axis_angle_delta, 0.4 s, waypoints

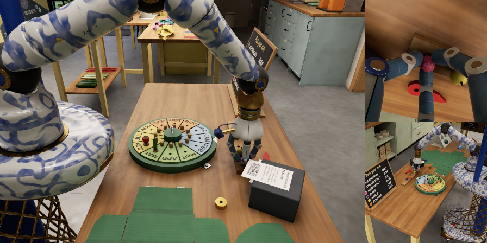R 550 242 35, 1 0 -100, -15 99 0, 12, tips 0 -12 146, 14 8 146, -12 7 146. Base. Camera 565 -410 527, -26 83 -50, 96 29 0

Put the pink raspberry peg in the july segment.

position: -0.9 0.1 4.2; rotation: 0.08 0.15 0.99 1.0; gripper: 0.0; thumb: 0.0 1.1 -0.5; index: -1.2 -0.7 -0.7; middle: 1.4 -0.8 -0.8
base: 0.0 0.0 0.0
